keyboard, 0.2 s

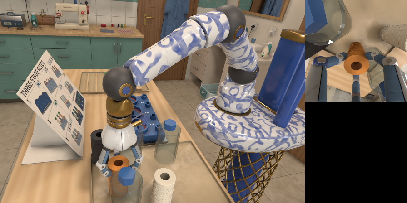R -56 444 414, 0 100 0, 30 0 -95, 49, tips 0 -32 145, 28 16 145, -28 16 146. Base. Camera 552, 4 49 87, 100 -9 0

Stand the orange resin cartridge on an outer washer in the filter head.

> r14 x14
